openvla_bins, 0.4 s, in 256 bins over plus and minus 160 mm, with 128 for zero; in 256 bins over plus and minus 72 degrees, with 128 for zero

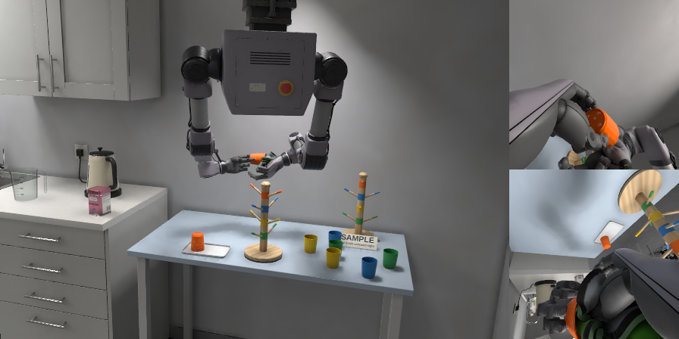R -4 -13 2067, -94 -20 29, -30 88 -36, 56, tips 15 12 125, 24 82 125, 5 82 125, -11 40 66, -27 38 59. L -5 -49 2089, 96 -11 -24, -22 15 -96, 42, tips 15 -15 125, 23 -72 125, 5 -72 125, -12 -43 56, -28 -40 50. Base. Camera 1568, 3 -98 -22

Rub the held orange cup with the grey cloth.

127 124 123 113 130 130 110 128 128 128 128 128 128 128 128 128 128 128 128 128 128 128 128 128 128 133 127 127 72 128 128 128 128 128 128 128 128 128 128 128 128 128 128 128 128 128 128
